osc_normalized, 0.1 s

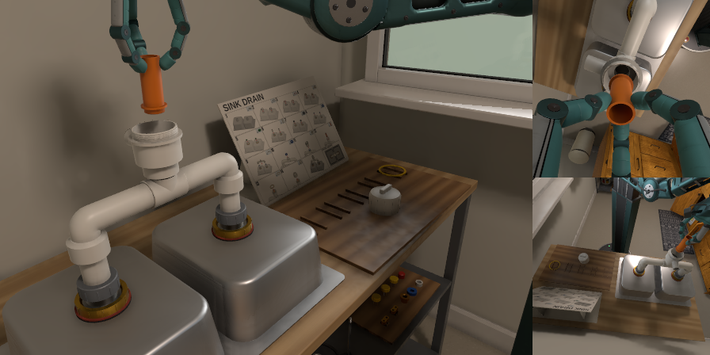R 156 595 460, 1 4 -100, -86 -50 -3, 23, tips 0 -21 152, 18 10 152, -17 10 152. Base. Camera -461 506 553, 90 -10 -43, -13 -99 -4

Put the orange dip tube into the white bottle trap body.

[-0.006, 0.009, -0.013, -0.014, 0.004, 0.005, 0.88, 0.000, 0.000, 0.000, 0.000, 0.000, 0.000, 0.000, 0.000, 0.000, 0.000, 0.000, 0.000]
